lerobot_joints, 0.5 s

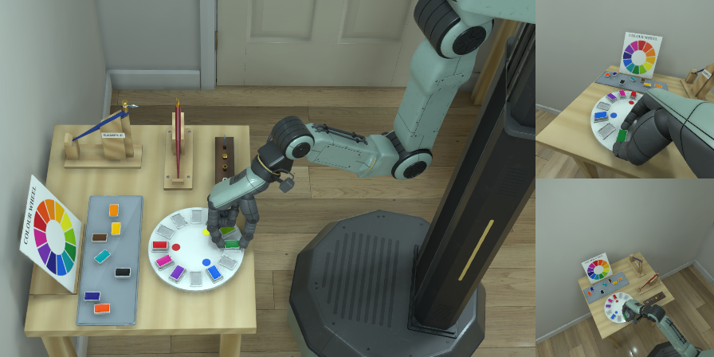R joints -32 -4 132 8 -85 34, 429 302 34, -12 45 -88, 98 17 -4, 15, tips 20 31 149, 20 77 150, 9 52 82, -13 49 74. Torso joints 550. Camera 279 1141 1460, 6 -58 -81, -98 -18 6
{"j1.pos": -31.8, "j2.pos": -4.2, "j3.pos": 131.6, "j4.pos": 7.6, "j5.pos": -84.8, "j6.pos": 34.4, "grip.pos": 13, "thumb_x.pos": 19.8, "thumb_y.pos": 30.9, "thumb_z.pos": 148.7, "index_x.pos": 20.5, "index_y.pos": 77.4, "index_z.pos": 150.3, "middle_x.pos": 8.6, "middle_y.pos": 52.3, "middle_z.pos": 82.2, "ring_x.pos": -13.4, "ring_y.pos": 49.5, "ring_z.pos": 73.5, "t1.pos": 550.2}

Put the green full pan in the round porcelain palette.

{"j1.pos": -27.1, "j2.pos": -7.5, "j3.pos": 130.5, "j4.pos": 16.3, "j5.pos": -77.6, "j6.pos": 33.1, "grip.pos": 0, "thumb_x.pos": 20.0, "thumb_y.pos": 34.6, "thumb_z.pos": 148.0, "index_x.pos": 20.6, "index_y.pos": 75.1, "index_z.pos": 149.5, "middle_x.pos": 8.5, "middle_y.pos": 52.3, "middle_z.pos": 82.1, "ring_x.pos": -13.4, "ring_y.pos": 49.7, "ring_z.pos": 74.1, "t1.pos": 550.2}
